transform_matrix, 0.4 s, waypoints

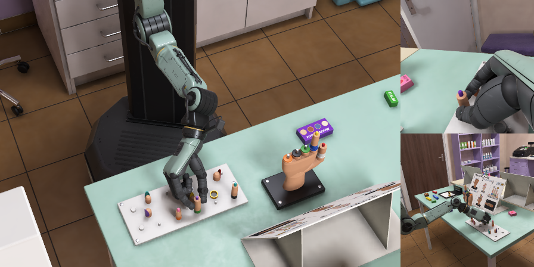R 636 244 54, 54 46 -71, 64 -77 0, 5, tips 20 40 149, 21 75 150, 8 53 90, -13 48 80. Base. Camera 1562 367 1562, -60 -8 -79, -14 99 1
matrix: 0.543 0.643 0.540 0.636 0.453 -0.766 0.457 0.244 0.708 -0.003 -0.707 0.054; gripper: 0.005; thumb: 0.020 0.040 0.149; index: 0.021 0.075 0.150; middle: 0.008 0.053 0.090; ring: -0.013 0.048 0.080
base: 0.000 0.000 0.000

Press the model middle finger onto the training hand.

matrix: 0.543 0.643 0.540 0.637 0.453 -0.766 0.457 0.244 0.708 -0.003 -0.707 0.056; gripper: 0.000; thumb: 0.021 0.053 0.145; index: 0.023 0.063 0.146; middle: 0.008 0.053 0.084; ring: -0.013 0.048 0.075
base: 0.000 0.000 -0.001
